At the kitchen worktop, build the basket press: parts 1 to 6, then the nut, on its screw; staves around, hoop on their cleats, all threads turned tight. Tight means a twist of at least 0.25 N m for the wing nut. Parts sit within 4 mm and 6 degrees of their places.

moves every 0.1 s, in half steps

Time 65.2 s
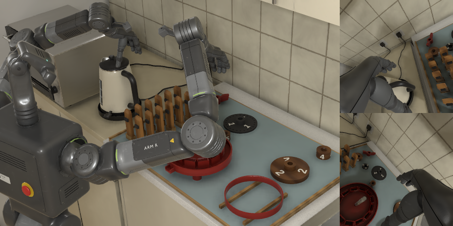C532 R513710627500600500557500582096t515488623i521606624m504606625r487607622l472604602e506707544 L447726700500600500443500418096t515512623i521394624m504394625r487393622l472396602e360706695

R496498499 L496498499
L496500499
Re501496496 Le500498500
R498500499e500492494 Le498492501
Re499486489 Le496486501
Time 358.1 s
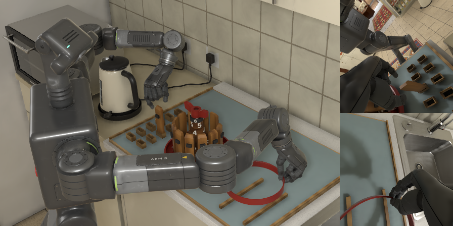C532 R567773579470595502595530498000t514539624i524550625m506552624r490543556l478542551e512710513 L471759674511599487577500564027t515482624i515424626m507457574r490459566l479461559e413708705

Lt500490500
Lt500496500i500506500
Lt500496500i500505500
Lt500499500i500504499
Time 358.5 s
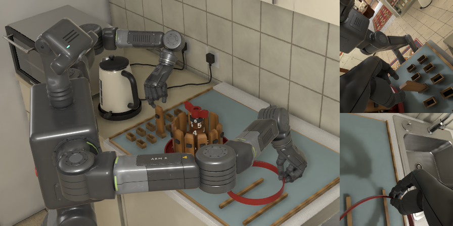C532 R567773579470595502595530498000t514539624i524550625m506552624r490543556l478542551e512710513 L472759674511599487577500564016t515476624i515432626m507457574r490459566l479461559e413708705

Lt501489498i501512497m500500499r500500498l500500499
Lt500498500i500501500m499500501r500501500l501500500
Lt501493498i501507498m500500499r500500499l500500499
L497506497t499503501i499495501m500500501r500500501l500500501
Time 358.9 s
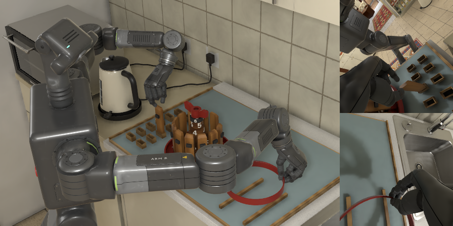C532 R567773579470595502595530498000t514539624i524550625m506552624r490543556l478542551e512710513 L472759674511599487577500564006t516469623i516439624m506457573r490460565l479461559e413708705

L497520497500502500500
L496532499
L496534499
Ri495482491m498480486 L498526499
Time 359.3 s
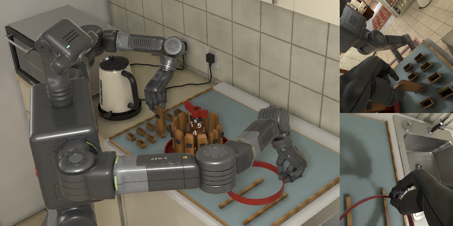C532 R567773579470595502595530498000t514539624i523550625m506552624r490543556l478542551e512710513 L471765674511599487577500563012t515472624i515434625m507457574r490460566l478461560e413710705

L499512498
hold
hold
hold
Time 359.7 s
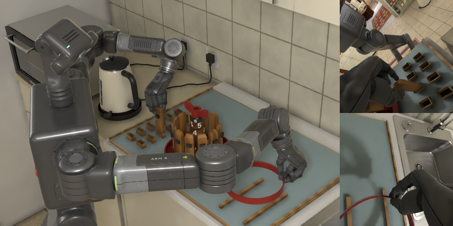C532 R567773579470595502595530498000t515540624i523550625m506553624r490543556l478542551e512710513 L471766674511599487578500563012t515472624i515434625m507457574r490460566l478461560e413710705

hold
Lt500496500i500502500
Lt500494500i500504500
Lt500494500
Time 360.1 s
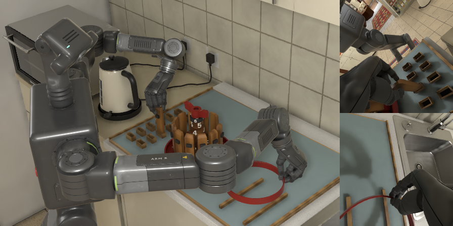C532 R567773579470595502595530498000t515540624i523550625m506552624r490543556l478542551e512710513 L471766674511599487577500563007t515468624i515436625m507457574r490460566l478461560e413710705

Lt500495500i500504500
Lt500496500i500504500
Lt500496500i501504500
Lt500495500i501505500
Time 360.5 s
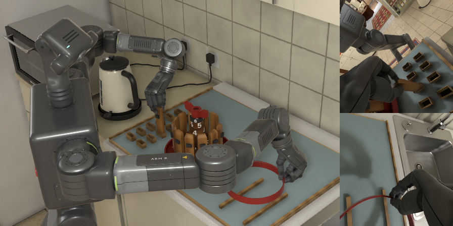C532 R567773579470595502595530498000t515540624i523550625m506552624r490543556l478542551e512710513 L471766674511599487577500563001t515464625i516440626m507457574r490460566l478461560e413710705

Lt500497499i500503499
Lt501492497i501508497m500500498r500500498l501500498
Lt501487495i502513495m500500497r500500497
L497494497t501486494m500500497l501500497
L497476497t501486495i502513496m500500497r500500497
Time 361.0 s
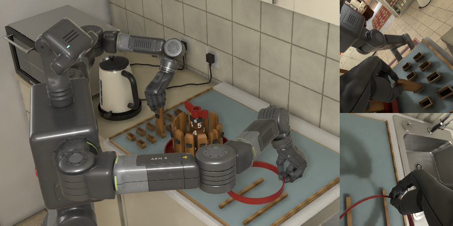C532 R567773579470595502595530498000t515540624i523550625m506552624r490543556l478542551e512710513 L471766674511599487577500563000t515463624i516441625m507457572r490460564l479461557e413710705

L499454498m500500497r500500497l501500497
L499436496500498500500m500500497
L502430494500494500500i502513495m500500497r500500497l500500498
L510424488500484500500m500500497l500500498
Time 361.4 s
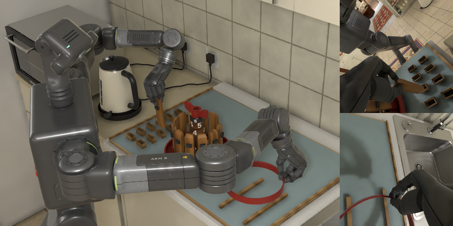C532 R567773579470595502595530498000t515540624i523550625m506552624r490543556l478542551e512710513 L471755674511598487576500564000t515463624i516441625m507456568r491460561l479461554e413708705

L517426482500472500500m500500497r499500497l500500498e502482499
L523438477500462500500e502484499
L525452476500460500500m500500497r500499498l500499499e498488499
L525462476500460500500e498492499
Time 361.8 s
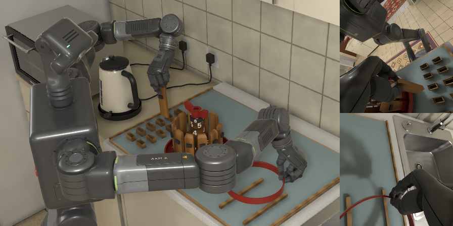C532 R567773579470595502595530497000t515540624i523550625m506552624r490543556l478542551e512710513 L476743671514599490560500580000t515463624i516441625m507456565r490460558l479461552e413706704

L525462476500460500500
L526462474501458498500t502486495m500499499r499499499l500499499
L526464474501458498500
L525462476499458498500
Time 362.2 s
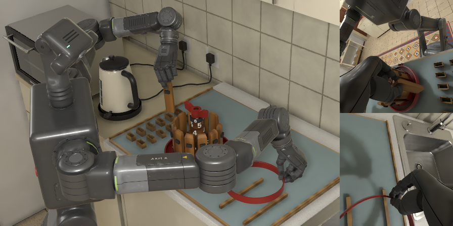C532 R567773579470595502595530498000t515540624i523550625m506552624r490543556l478542551e512710513 L482736667516598495535499594000t515463624i516441625m507455563r490459557l478459551e413704704

L525462476498460499500r500499499l500499499
L525462476500460500500
L525464476500460500500
L525464476500460500500
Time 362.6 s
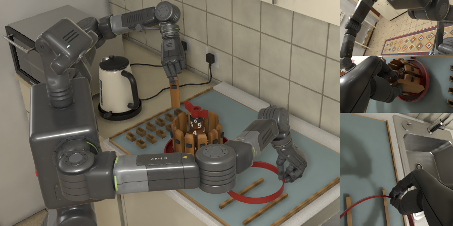C532 R567773579470595502595530498000t515540624i523550625m506552624r490543556l478542551e512710513 L487729662517599499507500600000t515463624i516441625m507455563r490458556l478458551e414703704

L525462476501458498500
L526462474501458498500
L525464476501460498500
L527466476498460499500
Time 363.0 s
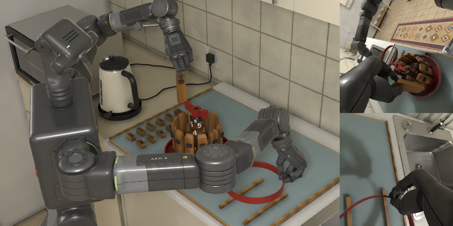C532 R567773579470595502595530497000t515540624i523550625m506552624r490543556l478542551e512710513 L493722658517598504479500598000t515463624i516441625m507455563r490458556l478458551e415701704

L528470475498458499500e512478495
L528476475500458500500
L525482476500460500500
L525488476500460500500
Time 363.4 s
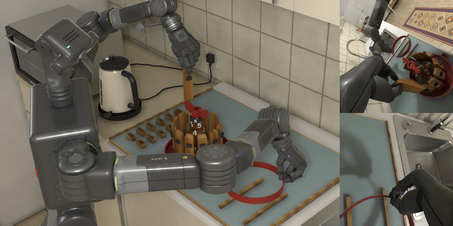C532 R567773579470595502595530498000t515540624i523550625m506552624r490543556l478542551e512710513 L499718654515599508452500588000t515463624i516441625m507455563r490458556l478458551e418697703

L525492476501458498500
L526496474501458498500
L526498474500460500500
L525498476500460500500
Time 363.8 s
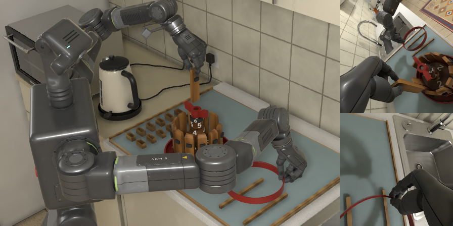C532 R567773579470595502595530497000t515540624i523550625m506552624r490543556l478542551e512710513 L505717650512598512429500571000t515463624i516441625m507455563r490458556l478458551e421694702

L527496476500458500500
L527496476501458498500
L526498474500460500500
L526498474500460500500e536468481
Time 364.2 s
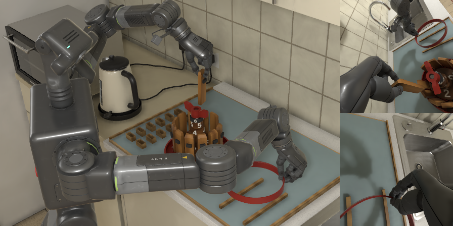C532 R567773579470595502595530498000t515540624i523550625m506552624r490543556l478542551e512710513 L511717646508598515412500548000t515463624i516441625m507455563r490458556l478458551e428690699

L527500476500458500500e539466478
L527500476501458498500e540466476
L527504476501458498500
L527508476501458498500
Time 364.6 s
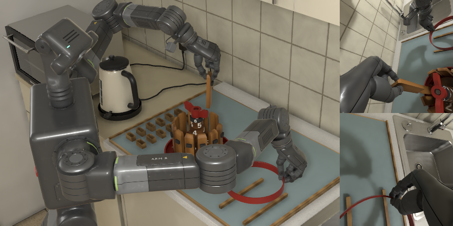C532 R567773579470595502595530498000t515540624i523550625m506552624r490543556l478542551e512710513 L516718642504598517402500521000t515463624i516441625m507455563r490458556l478458551e436683695

L527520476500460500500
L527540476500460500500t503487495r500499500
L525564476500462500500
L519588483500470500500e548512476
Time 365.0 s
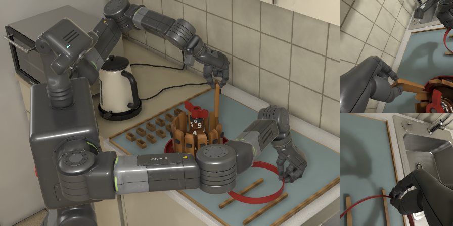C532 R567773579470595502595530498000t515540624i523550625m506552624r490543556l478542551e512710513 L522726638499598517400500494000t516463624i516441625m507455563r490457556l478458550e446681689

L512600487500478500500e539524486
L506590493501488498500e529530492
L499570496e519528497
L499538498
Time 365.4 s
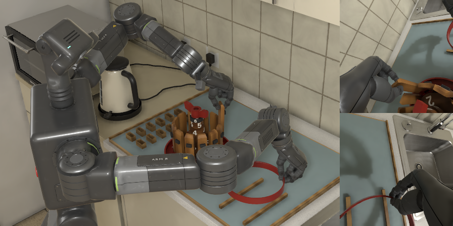C532 R567773579470595502595530498000t515540624i523550625m506552624r490543556l478542551e512710513 L524744636498598517401500484000t516463624i516441625m507455563r490457556l478458550e453686687

hold
L499498498
hold
Rt508540476
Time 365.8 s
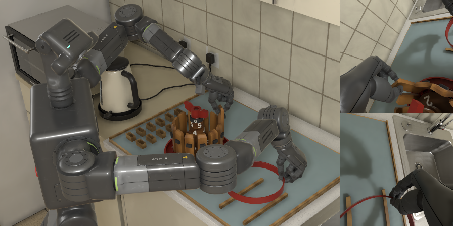C532 R567773579470595502595530498000t515540624i523550625m506552624r490543556l478542551e512710513 L524746636498598517401501484000t516463624i516441625m507455563r490457556l478458550e453687687

hold
L496498499500498500500
hold
L496496499t501487496
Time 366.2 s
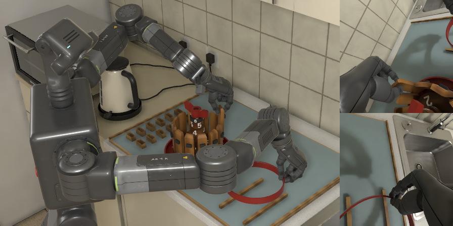C532 R567773579470595502595530498000t514540624i523550625m506552624r490543556l478542551e512710513 L524746636498598517401501483000t516463624i516441625m507455563r490457556l478458550e453687687

hold
hold
L492502500501506496500
L488508499500510494500
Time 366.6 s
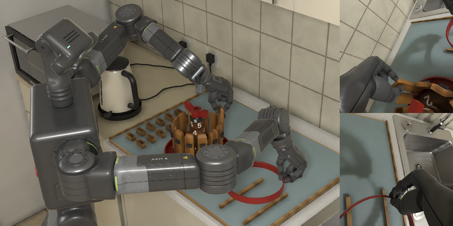C532 R567773579470595502595530498000t514540624i523550625m506552624r490543556l478542551e512710513 L524746636499598517401501484000t516463624i516441625m507455563r490457556l478458550e452687687

L488520499500508494500
L492526498
L497530497
L499530498
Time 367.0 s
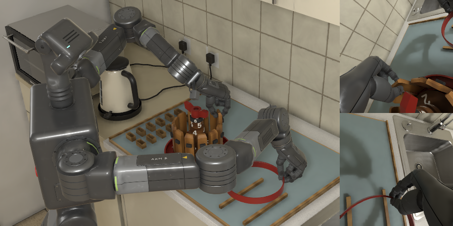C532 R567773579470595502595530498000t514540624i523550625m506552624r490543556l478542551e512710513 L523751637502598517401504488000t516463624i516441625m507455563r490457556l478458550e451690689

L499534498
L499532498
L497520497
hold
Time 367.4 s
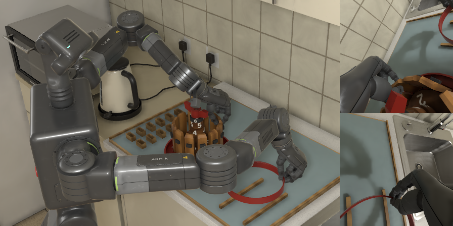C532 R567773579470595502595530498000t514540624i523550625m506552624r490543556l478542551e512710513 L523758636502598517401504488000t516463624i516441625m507455563r490457556l478458550e453693689

hold
hold
L498498499t500493498i501507498
Lt499500500i500501500
Lt500501500i500499500
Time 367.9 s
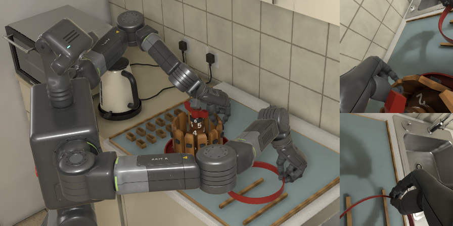C532 R567773579470595502595530498000t514540624i523550625m506552624r490543556l478542551e512710513 L523758637502598517401504488001t515464624i516441625m507455563r490457556l478458550e453693689

Lt501501500i500498500
Lt501502500i500498500
Lt500503500i499498500
Lt500510500i500492500m500501504r500502503l500501503
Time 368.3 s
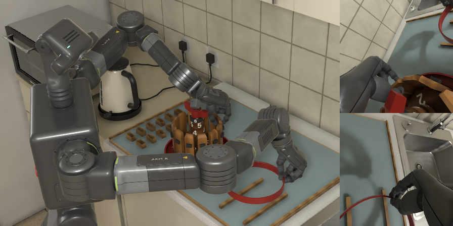C532 R567773579470595502595530498000t514540624i523550625m506552624r490543556l478542551e512710513 L523758637502598517401504488005t516466624i515438625m507455563r490457556l478458550e453693689

Li500493500r500503504
Lt500507500i500495500m500502505r500500505l501502506
Lm499500506r500501503l501501503
Lm499500506r500500502
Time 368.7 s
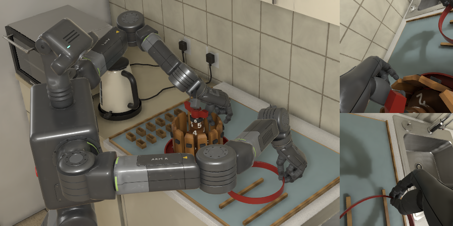C532 R567773579470595502595530498000t514540624i523550625m506552624r490543556l478542551e512710513 L523758637502598517401504488016t515475624i515431625m507457569r490459561l479460556e453693689

Lm500499505r500500502l500500502
Lm500500502r500500502
Lm500500502r500500502
L498486499r500500502l500500502
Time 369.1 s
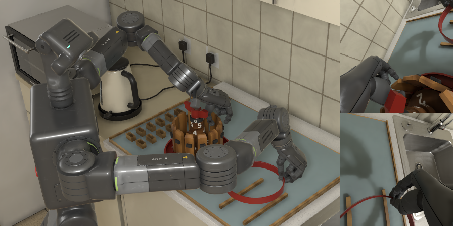C532 R567773579470595502595530498000t514540624i523550625m506552624r490543556l478542551e512710513 L523758637502598517401504488017t515476624i515431625m506457574r490459564l478460558e453693689

L497468503r500500502e492480500
L494446515500496500500
L486434534498492499500r500501501
L480432559496486501500
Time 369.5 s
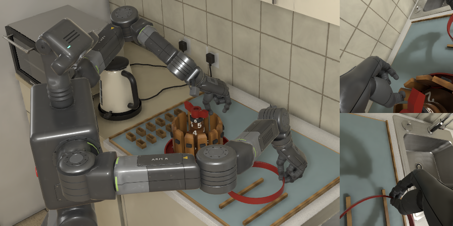C532 R567773579470595502595530498000t514540624i523550625m506552624r490543556l478542551e512710513 L521747641501599516401504484017t515476624i515431625m506457574r490460566l478460559e449689691

L473442582492482500500
L469450597492478500500
L466456601492478500500e418510535
L467454603492476500500
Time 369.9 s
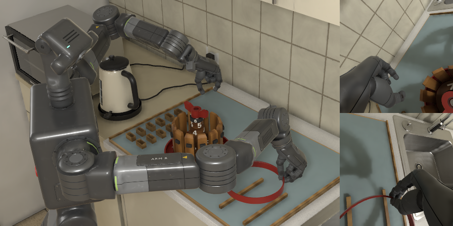C532 R567773579470595502595530498000t514540624i523550625m506552624r490543556l478542551e512710513 L515738660500599510405503470017t515476624i515431625m506457574r490460566l478460559e433691698

L468456601492476500500
L468456599492476500500
L466456599494476500500
L466458599494476498500
